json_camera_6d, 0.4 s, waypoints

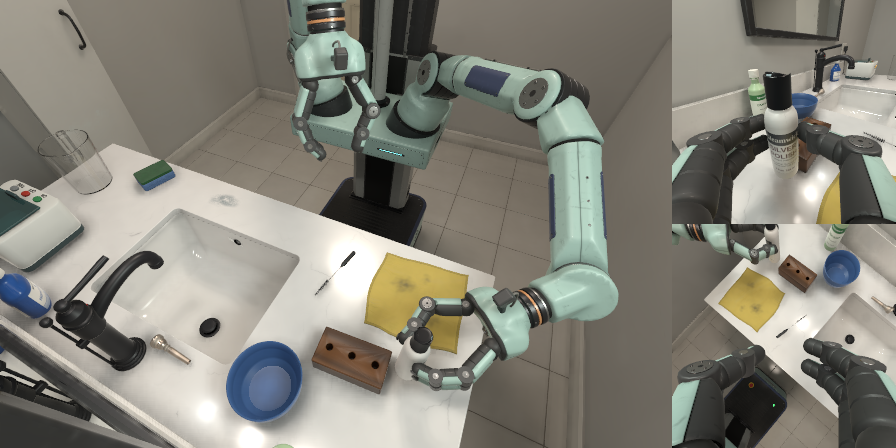R 3 -145 604, 10 87 49, -98 17 -11, 48, tips 0 -36 177, 15 35 178, -15 35 178. L 128 203 531, -93 37 0, -29 -72 63, 32, tips 0 26 175, 15 -28 177, -15 -29 177. Camera 649, -3 -66 -75
{"right": {"position": [0.003, -0.145, 0.604], "rotation": [0.175, 0.467, -0.867, -0.980, 0.169, -0.107], "gripper": 0.048, "thumb": [0.000, -0.036, 0.177], "index": [0.015, 0.035, 0.178], "middle": [-0.015, 0.035, 0.178]}, "left": {"position": [0.128, 0.203, 0.531], "rotation": [-0.231, -0.585, -0.778, -0.286, -0.723, 0.629], "gripper": 0.032, "thumb": [0.000, 0.026, 0.175], "index": [0.015, -0.028, 0.177], "middle": [-0.015, -0.029, 0.177]}}

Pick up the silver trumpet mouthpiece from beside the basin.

{"right": {"position": [0.003, -0.145, 0.604], "rotation": [0.176, 0.468, -0.866, -0.980, 0.170, -0.107], "gripper": 0.048, "thumb": [0.000, -0.037, 0.177], "index": [0.015, 0.035, 0.178], "middle": [-0.015, 0.035, 0.178]}, "left": {"position": [0.135, 0.242, 0.538], "rotation": [-0.228, -0.587, -0.777, -0.295, -0.718, 0.630], "gripper": 0.018, "thumb": [0.000, -0.001, 0.165], "index": [0.015, -0.007, 0.170], "middle": [-0.015, -0.006, 0.170]}}
